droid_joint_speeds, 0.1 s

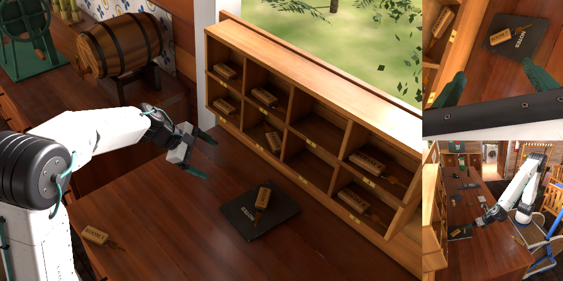R joints -32 8 116 -60 51 -47, 778 131 186, 62 -41 -67, -76 -54 -37, 95. Camera 271 -510 1008, 46 57 -68, 77 -63 -1

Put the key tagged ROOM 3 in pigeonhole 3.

[-0.15, -0.05, 0.08, 0.40, 0.19, 0.49, 0.14]
